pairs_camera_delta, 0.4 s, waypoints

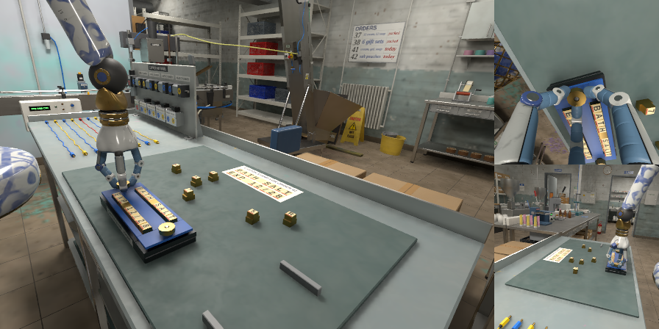R -306 46 652, -4 93 35, 100 7 -6, 23, tips 0 -19 146, 16 11 146, -17 10 146. Base. Camera 346, 4 -93 -35

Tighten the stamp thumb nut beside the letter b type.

position x=-1 y=-1 z=-1 rotation rx=-2.6 ry=+50.9 rz=+18.9 grip=-14 thumb thumb_x=+0 thumb_y=+10 thumb_z=-4 index index_x=-14 index_y=-9 index_z=-7 middle middle_x=+13 middle_y=-8 middle_z=-7 | base forward=+0 left=+0 turn_left=+0.0
